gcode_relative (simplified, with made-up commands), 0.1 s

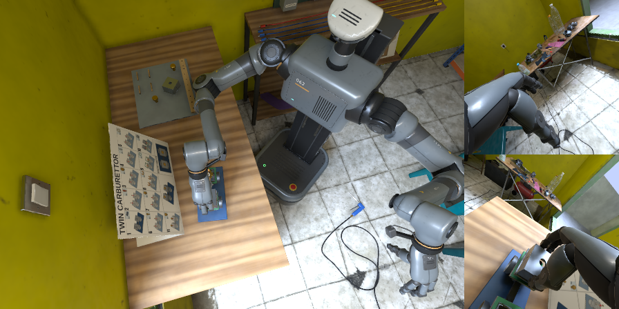R 628 -79 140, 2 0 -100, 70 72 1, 57, tips 16 7 124, 27 80 125, 6 80 124, -14 43 57. L 424 509 239, 1 0 -100, -64 -77 0, 96, tips 17 13 122, 29 -106 123, 6 -107 125, -18 -107 121. Base. Camera 710 148 1064, -27 -28 -92, -65 75 -3

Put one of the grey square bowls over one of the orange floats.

T1 G91 G1 X0.1 Y0.1 Z-2.1 A0.0 B0.0 C0.0 S42.2
